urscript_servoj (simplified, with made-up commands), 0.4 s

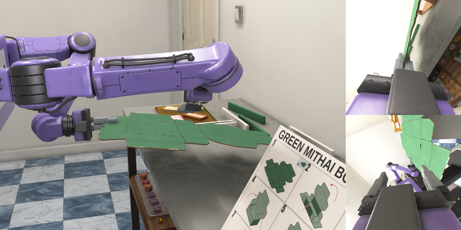R joints 100 49 80 42 31 -128 55, 591 -322 327, -8 93 -37, -16 -37 -91, 94. L joints 96 12 44 130 -130 -148 108, 439 34 151, 99 -12 2, 1 -13 -99, 7. Torso joints 757. Base. Camera 376 -1270 539, 18 94 -27, 98 -20 -3
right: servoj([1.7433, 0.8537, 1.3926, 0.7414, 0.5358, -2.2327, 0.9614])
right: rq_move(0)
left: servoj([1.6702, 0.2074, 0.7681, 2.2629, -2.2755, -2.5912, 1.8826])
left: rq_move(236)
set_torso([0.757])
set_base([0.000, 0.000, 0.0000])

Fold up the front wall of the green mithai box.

right: servoj([1.7083, 0.8670, 1.3821, 0.7620, 0.5154, -2.1960, 0.8986])
right: rq_move(44)
left: servoj([1.6854, 0.1958, 0.7029, 2.2952, -2.4404, -2.5623, 2.0209])
left: rq_move(255)
set_base([0.000, 0.000, -0.0002])
